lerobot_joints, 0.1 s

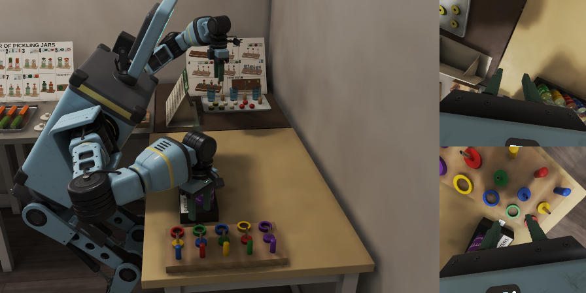R joints 141 79 -98 124 -82 96 -97, 404 -378 101, -1 -1 -100, -61 -79 1, 53. L joints 149 62 -83 105 111 -114 69, 449 339 260, 0 -1 -100, 34 -94 1, 42. Torso joints 296. Base. Camera 466 -1449 861, -1 89 -46, 100 1 1
{"right_j1.pos": 141.2, "right_j2.pos": 79.2, "right_j3.pos": -97.6, "right_j4.pos": 124.4, "right_j5.pos": -82.1, "right_j6.pos": 96.4, "right_j7.pos": -97.1, "right_grip.pos": 49, "left_j1.pos": 149.1, "left_j2.pos": 61.7, "left_j3.pos": -82.8, "left_j4.pos": 105.5, "left_j5.pos": 110.9, "left_j6.pos": -113.9, "left_j7.pos": 69.1, "left_grip.pos": 38, "t1.pos": 296.3, "forward.pos": 0.0, "left.pos": 0.0, "turn_left.pos": 0.0}

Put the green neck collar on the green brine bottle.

{"right_j1.pos": 140.8, "right_j2.pos": 79.4, "right_j3.pos": -97.8, "right_j4.pos": 124.5, "right_j5.pos": -82.6, "right_j6.pos": 96.0, "right_j7.pos": -97.1, "right_grip.pos": 49, "left_j1.pos": 149.1, "left_j2.pos": 61.7, "left_j3.pos": -82.8, "left_j4.pos": 105.5, "left_j5.pos": 110.9, "left_j6.pos": -113.9, "left_j7.pos": 69.1, "left_grip.pos": 38, "t1.pos": 296.3, "forward.pos": 0.0, "left.pos": -0.1, "turn_left.pos": 0.0}
